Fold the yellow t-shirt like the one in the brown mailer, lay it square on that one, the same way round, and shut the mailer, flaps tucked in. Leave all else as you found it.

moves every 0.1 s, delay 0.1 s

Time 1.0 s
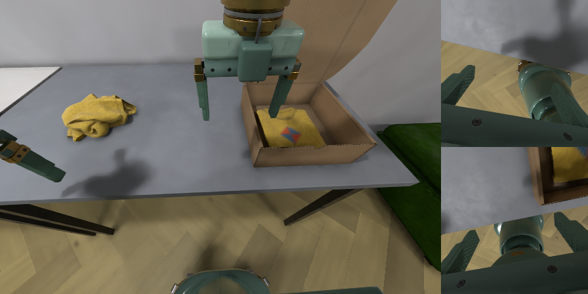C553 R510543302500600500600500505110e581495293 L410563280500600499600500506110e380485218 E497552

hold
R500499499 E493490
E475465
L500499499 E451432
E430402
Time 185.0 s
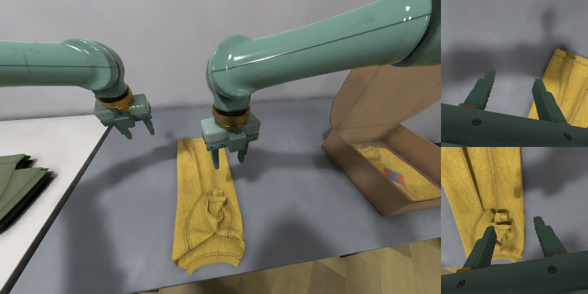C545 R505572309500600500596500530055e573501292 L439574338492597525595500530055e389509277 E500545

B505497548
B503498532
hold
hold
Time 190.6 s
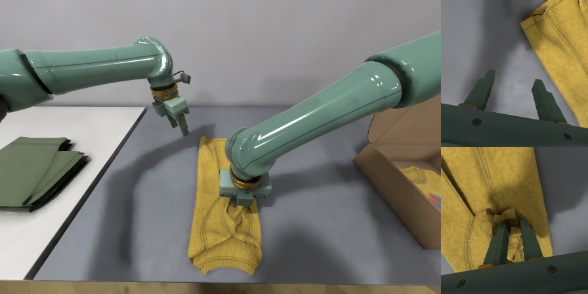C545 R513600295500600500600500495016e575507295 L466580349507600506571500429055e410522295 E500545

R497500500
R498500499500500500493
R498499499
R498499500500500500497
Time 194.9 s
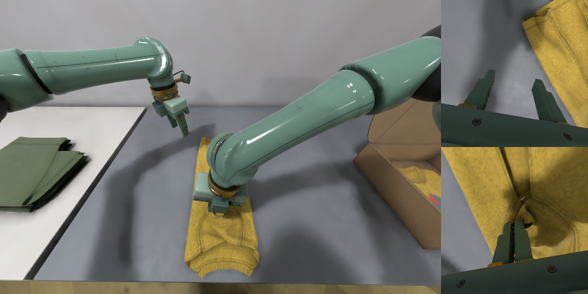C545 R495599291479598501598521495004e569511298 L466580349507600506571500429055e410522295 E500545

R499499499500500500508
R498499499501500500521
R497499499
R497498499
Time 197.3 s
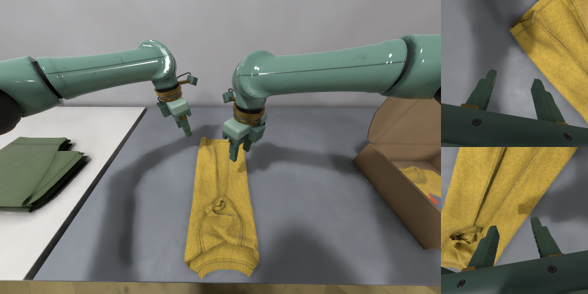C545 R515580327492600502565503576047e584516296 L471581351512599505551498414052e412526297 E500545

R504504523502482504500 L509503502502513497500
R503504523503483504500 L509503502502513497500
R504504523503483504500 L509502502502513497500
R504504522502482504500 L509503502501513498500
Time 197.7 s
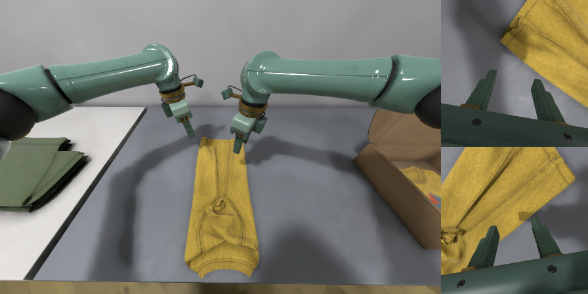C545 R517581336487599503547504588047e586524297 L474583352517598505536498407052e413529298 E500545

R504504523502482504500 L509504502501513498500
R504504523503483504500 L509503502501513497500
R503504523503483504500 L509503502502513497500e505504502
R503504522503482504503 L509503502502513498497
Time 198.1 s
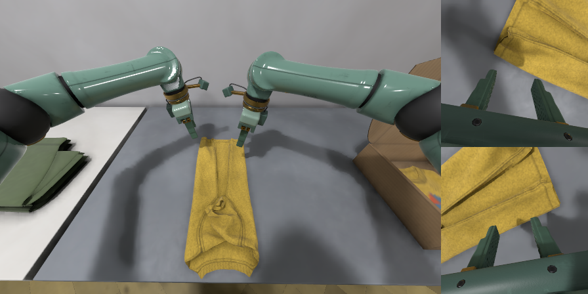C545 R519583347480598501519503598049e585531299 L478585353522598502514499401052e416532299 E500545

R504504522502482504500 L509503502501514498500
R504504521502484504500 L507503502501513498500
R502502513502490502500 L505501501501508498500
hold
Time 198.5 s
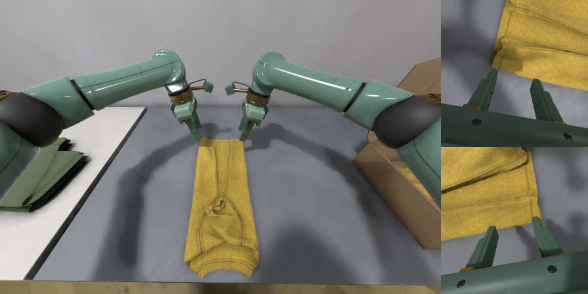C545 R520585354476597499500501600050e581536300 L481586354524597500499500400049e419534300 E500545

hold
hold
hold
hold
hold
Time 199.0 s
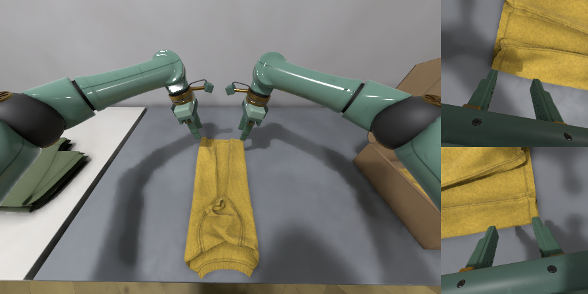C545 R520585354476597500500500600050e581536300 L481586354524597500500500400049e419534300 E500545

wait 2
R497511507500500500495 L505511508500500500497
R495522515500500500492 L509522517500500500493
R494529519 L512529522
R494527518 L511528520
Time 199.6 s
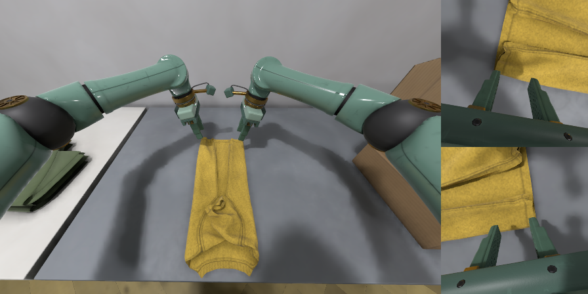C545 R519592359476597499500501600042e575540301 L484593360524597499500499400042e427539302 E500545

R496524510 L507525512
R498521503 L503521504
R499514500 L500514500
R500507500 L500507499
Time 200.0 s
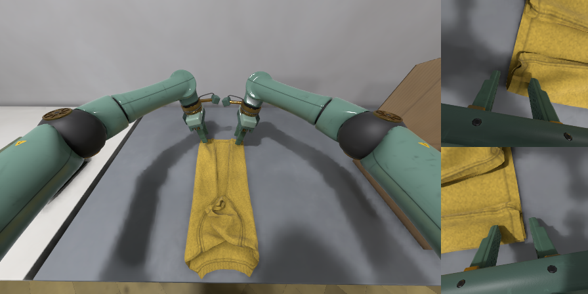C545 R517601362476597500500500600042e570545302 L486602363524597499500499400042e433544302 E500545

R500503500 L500503500
R500503499 L501503500
hold
hold
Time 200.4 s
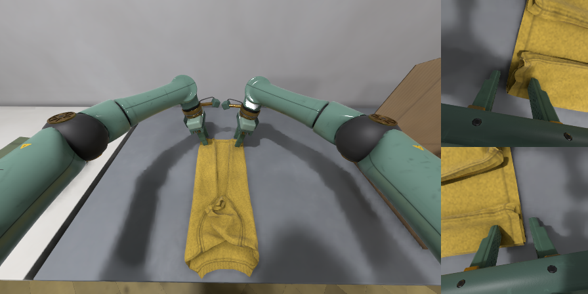C545 R517602362476597500500500600042e570546302 L486604363524597500500500400042e433545302 E500545

hold
R500502499498500500497 L500500499498500500497
R500502498496499500494 L500500498496500500494
R500502497495500500500 L500501498495500500500
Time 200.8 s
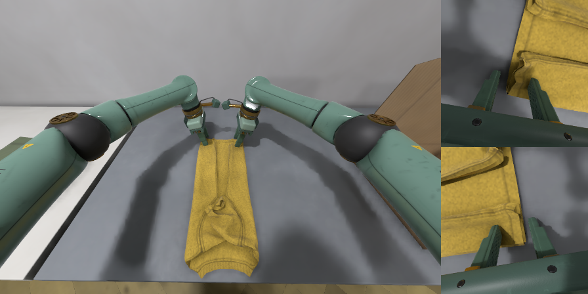C545 R517602362476597497500503600036e568546302 L486604363524597497499497400036e435545303 E500545

R500502497495500500495 L500501498495500500496
L500500498
R500502498499500500496 L500500498499500500495
R500501497 L500500497
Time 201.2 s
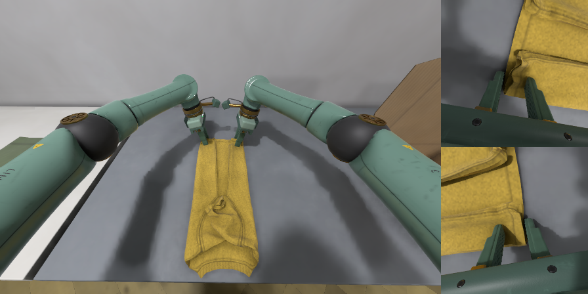C545 R517602361476597493500508600027e566546302 L486604362524597493500492400027e437546303 E500545

R500501497500500500496 L500500497500500500496
R500501497
R500502498500500500496 L500499498500500500496
R500501497 L500499497
